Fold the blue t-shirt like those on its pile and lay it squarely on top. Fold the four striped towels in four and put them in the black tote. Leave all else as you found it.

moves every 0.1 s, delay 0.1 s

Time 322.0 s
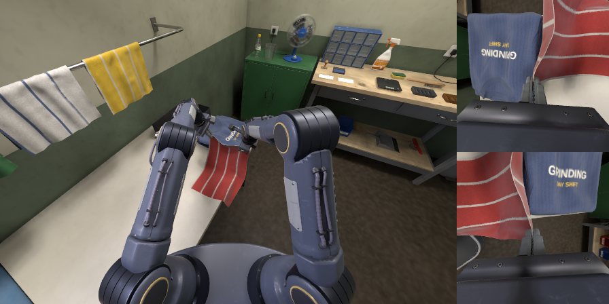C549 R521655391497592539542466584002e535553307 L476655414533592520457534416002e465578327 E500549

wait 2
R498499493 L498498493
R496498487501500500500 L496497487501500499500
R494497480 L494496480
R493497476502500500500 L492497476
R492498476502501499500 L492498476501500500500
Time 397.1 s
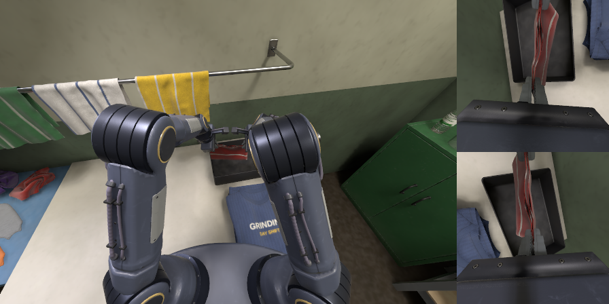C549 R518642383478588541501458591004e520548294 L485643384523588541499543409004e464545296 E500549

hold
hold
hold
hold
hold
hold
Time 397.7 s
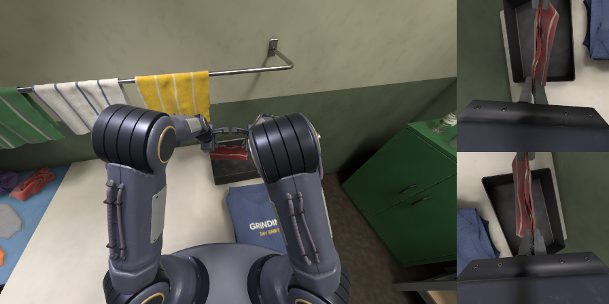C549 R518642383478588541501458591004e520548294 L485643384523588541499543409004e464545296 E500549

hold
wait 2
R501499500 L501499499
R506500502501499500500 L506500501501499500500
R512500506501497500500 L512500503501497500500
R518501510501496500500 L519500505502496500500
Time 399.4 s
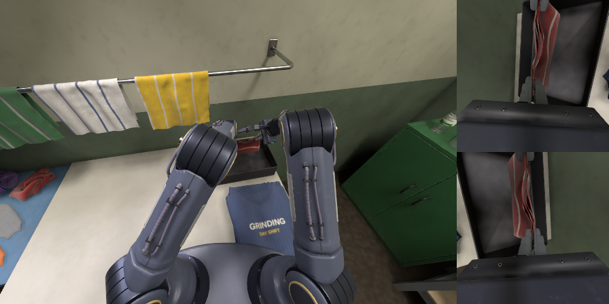C549 R537650406468583545483448584004e539559315 L505650398511583554517552416004e490559300 E500549

R499511525502501500500 L499511524502500500500e503520519
R499511523503500500500 L498511524503500500500e503521519
R498511522503500501500 L498511523503500500500
R498512521503500501500 L498512522502500500500
R498514521503500500500e499525516 L498514522502500500500
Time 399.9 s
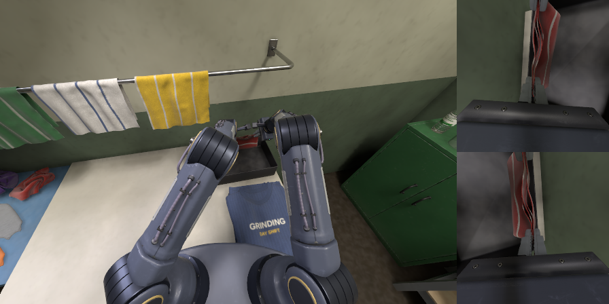C549 R537657419467581548483445582004e540571324 L504657412511582557516555418004e491570310 E500549

R498516519503500500500 L498516522503500500500
R498517516 L497518519503500500500
R499520511502501501500 L498521512
R500524504 L499523505
R501525497499500500500 L500525497499500500500
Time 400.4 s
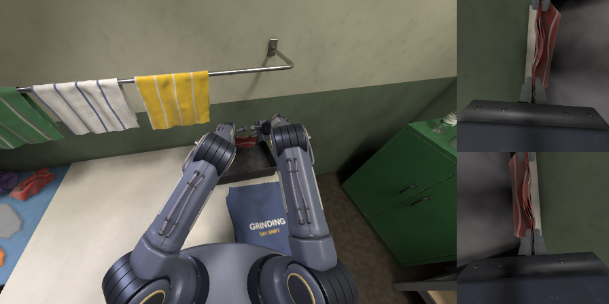C549 R536668427467579551485442580004e542582330 L504668420511580559516557420004e490581318 E500549

R501525492497500499500 L501526492497500500500
R502525487495500498500 L502525487496500499500
R502524483494500498500e495510503 L503523484495500498500
R503520480494500499500e494507502 L503520480494500498500
R503518477494499499500 L503519477493500499500
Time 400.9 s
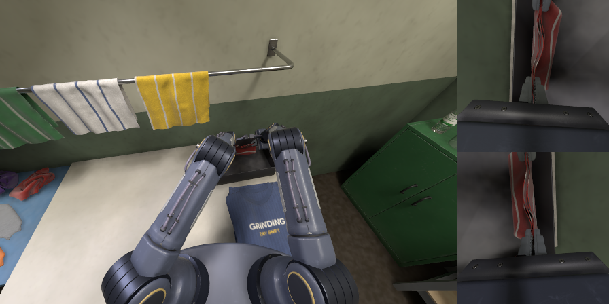C549 R537682420468584543483450585004e540587332 L505682413513584552517550415004e490585320 E500549

R504518476494499498500 L504517477494500499500
R504518476493500498500 L504518476493500499500e504504499
R504516478494500499500 L503515479494500499500
R503512482495500499500 L503512482495500499500
R502508486496500499500 L502509486496500499500
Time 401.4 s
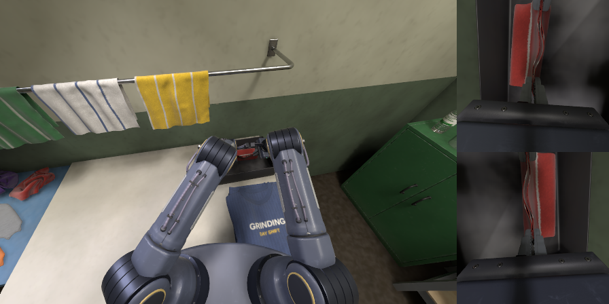C549 R540691409470589534482460590004e540587332 L507691402514589543518540410004e491585319 E500549

R501506490497500499500 L501506489497500499500
R501503494 L500503494
hold
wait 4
R499498499
hold
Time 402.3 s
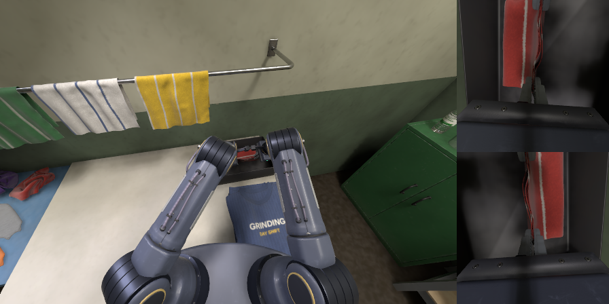C549 R540693406471590531481462591004e540587332 L508693400515590540518538409004e491585319 E500549

hold
hold
R500499497498500500500 L500499497498500499500
R500499494495500499500 L500499494495500499500
R500499491493500499500 L501499492493500499500
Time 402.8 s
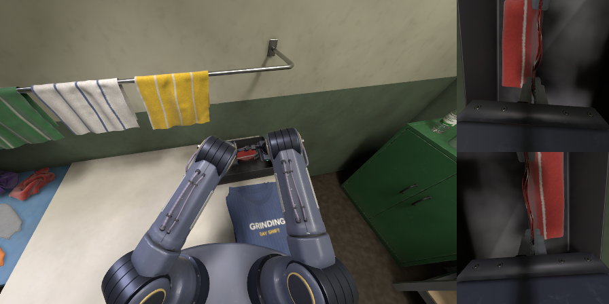C549 R540692405471592528481466592004e539587332 L508693399515591537519534408004e490585320 E500549

R501499490492500498500 L501499490492500498500
R502499490493500498500 L501498490493500498500
R501499492494500499500 L500498491494500499500
R501499493495500499500 L500499493495500499500
R501499495496500499500 L500499496496500499500
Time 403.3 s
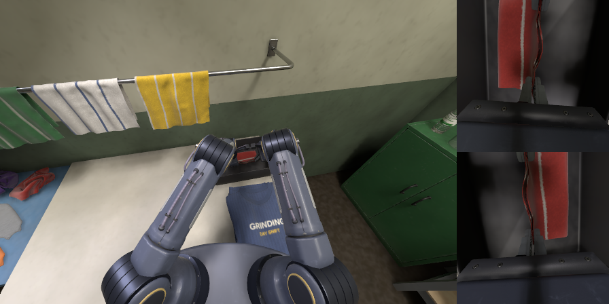C549 R541692401474595517481478595004e536588332 L509692395518595526519523404004e489585320 E500549

R500499497 L500499497
L500499498
hold
R499499499
R499499499500500500526 L500499499500500500526
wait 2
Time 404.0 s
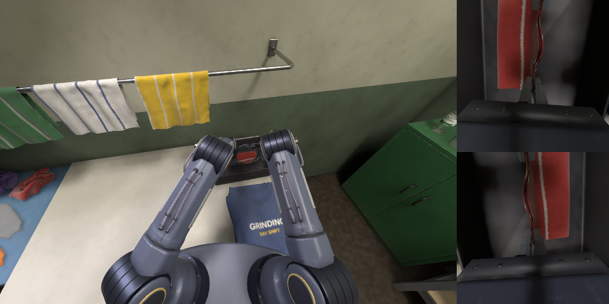C549 R541692401474595515481479596004e536589332 L509692394518595524519521404004e489585320 E500549

hold
hold
hold
hold
hold
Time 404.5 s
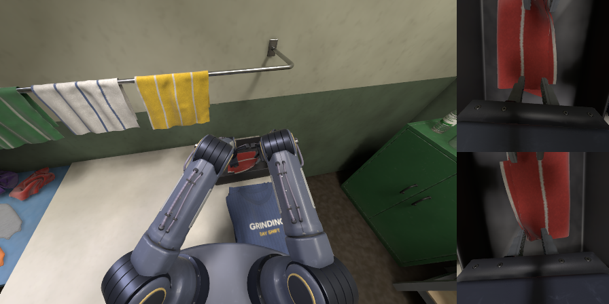C549 R541692401474595515481479596030e536589332 L509692394518595524519521404030e489585320 E500549

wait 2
R500493497501500500510 L499493497501500500510
R501486495502500500520 L500487495502500500520
R500478493504500501500e498480492 L501480493504500500500
R500475492506500501500e499476489 L500475492506500501500
R501473493507500501500e503475488 L500473493507500502500
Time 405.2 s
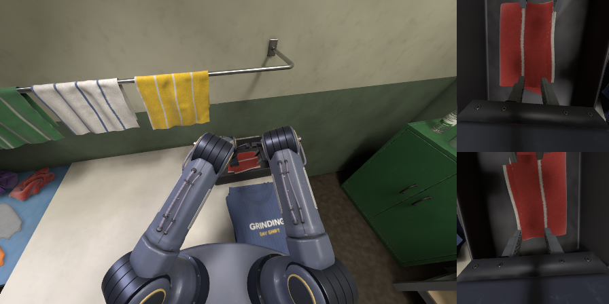C549 R542686399473594520481475595050e536580328 L509686392518594528519525405035e489577316 E500549

R501472494507500502500e505474487 L501472494507500502500
R501471495508500502500 L501472495508500501500
R500472494508500501500 L500472494508500501500e506482480
R498472493508500501500 L498472493508500502500e507482478
R496472492509500502500 L496472492509500502500
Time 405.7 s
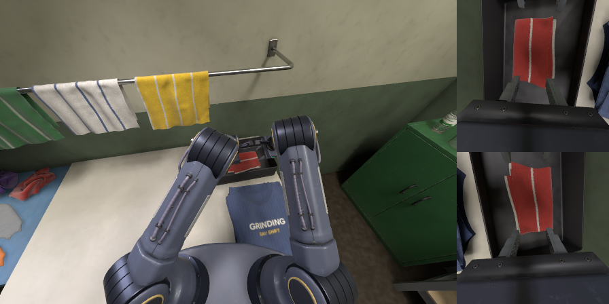C549 R542671396471590533482461590050e540565320 L510671389515590542518539410050e492565305 E500549

R493473492510500502500 L493474491510500502500
R492475490509500502500 L492475490509500502500
R492478490507500502500 L492478491508500502500
R492482492506500501500 L492482493507499502500
R493487494505500501500e504491489 L493487494505499501500
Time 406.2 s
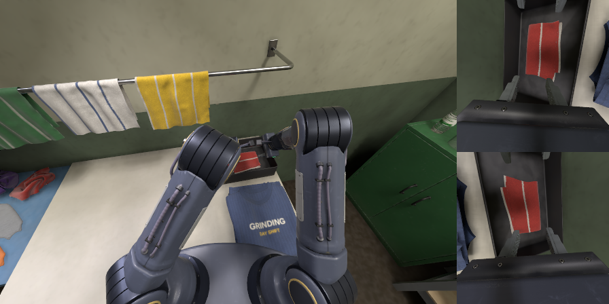C549 R539658392468582547484446583050e546553310 L506658385512582556517554417050e491556295 E500549

R495491495504500501500 L495491495503500500500
R498495497 L496495497
hold
hold
hold
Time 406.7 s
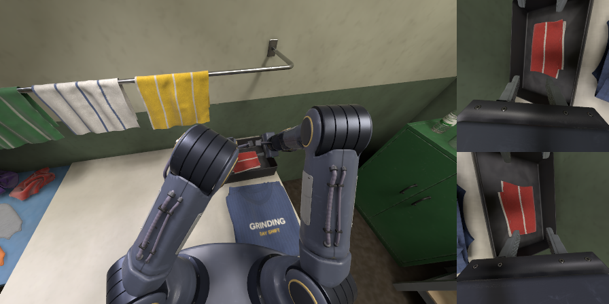C549 R537655390467580551484442580050e547551307 L504655384511580559517557420050e489554293 E500549

B493503505
B479507514
B465511523
L498496495501500500500 B455515530
L499499498 B447517535
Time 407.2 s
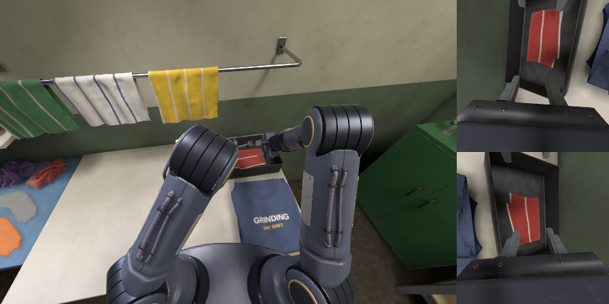C549 R537655390467580551484442580050e547551306 L504655383511580559517557420050e489553291 E500549

B445518537
R500500500 B447517536
B453515532
B464512524
B475508517
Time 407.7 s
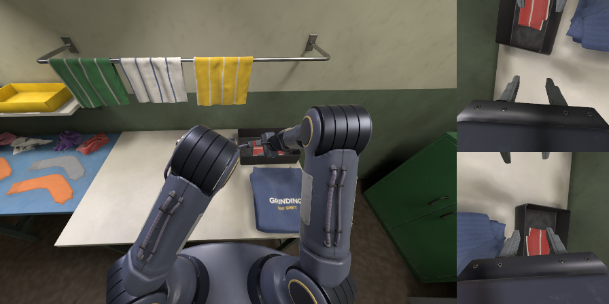C549 R537655391467580551484442580050e548551308 L505655384511580559517557420050e490554294 E500549

hold
hold
hold
hold
hold
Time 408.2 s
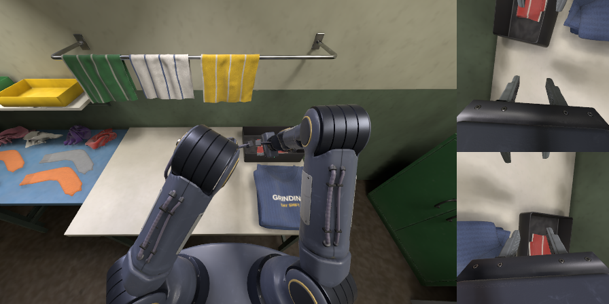C549 R537655390467580550484443580050e547551307 L504655384511580559517557420050e490554292 E500549

hold
hold
hold
R498498499503501500500 L495498500503501500500
R496500499505502501500e530499498 L491497500506501501500
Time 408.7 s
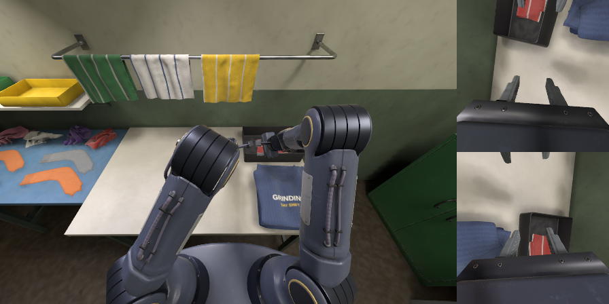C549 R537655390467579552485441579050e548551307 L504655384511579560516559421050e489553293 E500549

R494500499506502501500e554503498 L490497501507501501500
R495501498506501500500e562510499 L491498502507502501500
R495497500507501500500 L490497502507502500500
R494494501508502501500 L489497502507502501500
R494494500508502501500 L490496502507501501500
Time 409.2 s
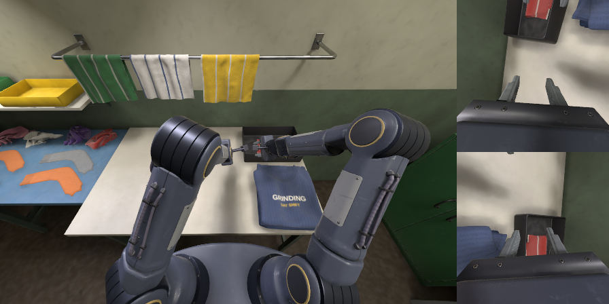C549 R535655391469572562488432572050e579557306 L499654385512571570513569428050e481551296 E500549

R495493501508502501500 L489496502508502501500
R493492502511503501500 L485495503511503501500
R490490502516504501500e539540505 L480492506515503502500
R490488503518504502500e528538508 L480491507517504502500
R490487503519505503500e517533511 L480489507518505502500e477506518
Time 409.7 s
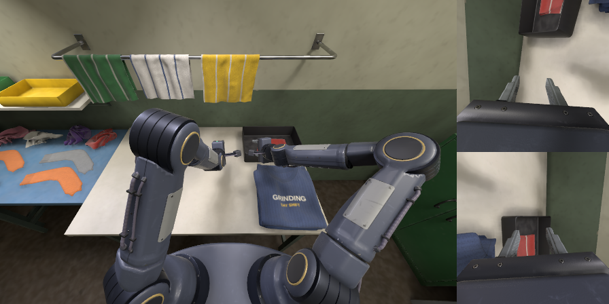C549 R531651392472555579493417555050e599574307 L490651388514553584507584446050e470551302 E500549

R490488502519505502500e508529513 L482489507518504502500e482509518
R490489501518504502500 L484489508517504502500e490511516
R492489500517503502500 L486489508517504502500
R494489500518503501500 L488488508518503501500
R494488502519502501500 L488487508519502501500
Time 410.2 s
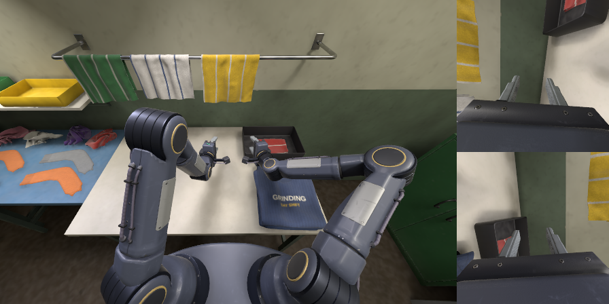C549 R528644393478524594499403525050e603589313 L482645393519524595501597475050e465557311 E500549

R493487504519501501500 L488486509519501501500
R494486506518500500500e499529510 L489485510518500500500
R494486508518500500500 L490485510518500500500
R495485510518500500500 L490484510519500500500
R495484511519500500500 L490483511519500500500
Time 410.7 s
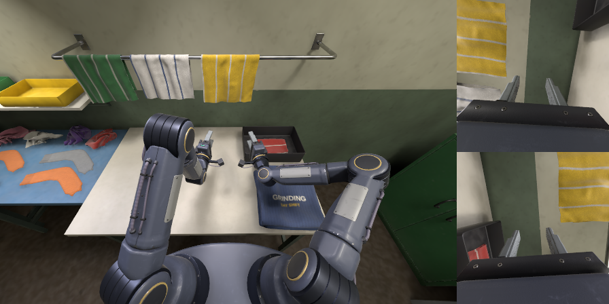C549 R525637398478491597500400491050e602603318 L477637399520491597499600509050e466567320 E500549

R495482513519500500500 L490483512519500500500
R495482514519500500500e490522510 L492482512519500500500
R497482514518500500500 L493482512518500500500
R497482515518500500500 L494482512518500500500
R497483513516500500500 L496483510516500500500
